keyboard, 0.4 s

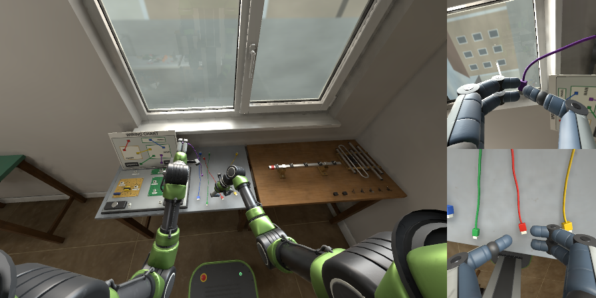R -10 866 400, -3 100 4, 94 2 34, 26, tips 0 -22 129, 12 21 131, -12 21 130. L -197 521 508, -7 0 100, -26 97 -2, 3, tips 0 10 129, 12 -10 131, -12 -9 130. Base. Camera 1668, 0 74 67, 100 0 0

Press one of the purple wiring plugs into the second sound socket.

R> a18 r25 w2 i7 e4 j6 L> x3 thumb 0 0 1 index 0 0 -1
